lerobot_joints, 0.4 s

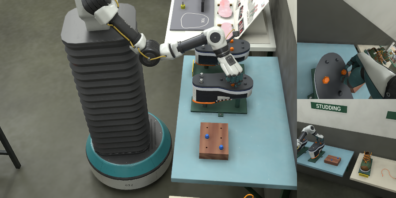R joints 32 7 80 -23 -88 49, 562 -366 184, 0 0 -100, 57 -82 0, 16, tips 15 26 124, 15 69 125, 7 44 67, -10 41 62, -22 39 55. Torso joints 441. Base. Camera 264 -1600 1338, -4 71 -70, 100 -2 -8
{"j1.pos": 31.8, "j2.pos": 7.1, "j3.pos": 79.5, "j4.pos": -22.6, "j5.pos": -87.9, "j6.pos": 48.9, "grip.pos": 17, "thumb_x.pos": 14.9, "thumb_y.pos": 25.7, "thumb_z.pos": 124.3, "index_x.pos": 15.0, "index_y.pos": 68.7, "index_z.pos": 125.4, "middle_x.pos": 6.5, "middle_y.pos": 44.4, "middle_z.pos": 67.2, "ring_x.pos": -10.2, "ring_y.pos": 40.7, "ring_z.pos": 61.7, "little_x.pos": -21.8, "little_y.pos": 39.4, "little_z.pos": 55.5, "t1.pos": 441.2, "forward.pos": 0.0, "left.pos": 0.0, "turn_left.pos": 0.0}

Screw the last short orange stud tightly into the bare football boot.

{"j1.pos": 26.4, "j2.pos": 19.8, "j3.pos": 89.9, "j4.pos": 15.7, "j5.pos": -79.7, "j6.pos": 5.8, "grip.pos": 16, "thumb_x.pos": 14.8, "thumb_y.pos": 26.0, "thumb_z.pos": 124.3, "index_x.pos": 14.7, "index_y.pos": 67.7, "index_z.pos": 125.3, "middle_x.pos": 6.6, "middle_y.pos": 44.5, "middle_z.pos": 72.2, "ring_x.pos": -10.2, "ring_y.pos": 40.5, "ring_z.pos": 65.2, "little_x.pos": -20.9, "little_y.pos": 39.5, "little_z.pos": 58.2, "t1.pos": 441.2, "forward.pos": 0.0, "left.pos": 0.0, "turn_left.pos": 0.0}
